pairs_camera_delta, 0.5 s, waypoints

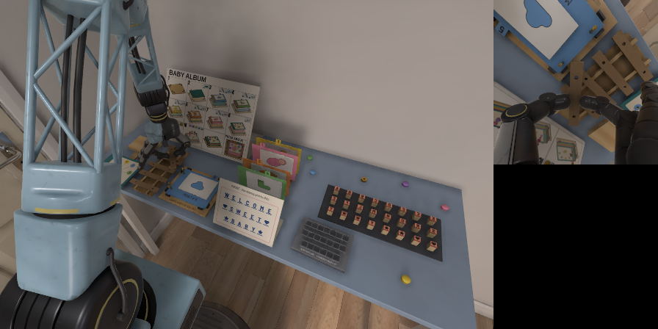R -288 -32 972, 2 70 72, -96 21 -18, 13, tips 0 -20 158, 30 116 164, 0 16 160, -30 116 165. Base. Camera 1540, -4 -68 -73

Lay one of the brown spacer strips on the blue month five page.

position x=+8 y=+48 z=-40 rotation rx=+1.7 ry=+26.9 rz=+26.5 grip=-2 thumb thumb_x=+0 thumb_y=+0 thumb_z=+0 index index_x=+0 index_y=+0 index_z=+1 middle middle_x=+0 middle_y=-1 middle_z=-1 ring ring_x=+0 ring_y=+3 ring_z=-3 | base forward=+1 left=+0 turn_left=+0.0
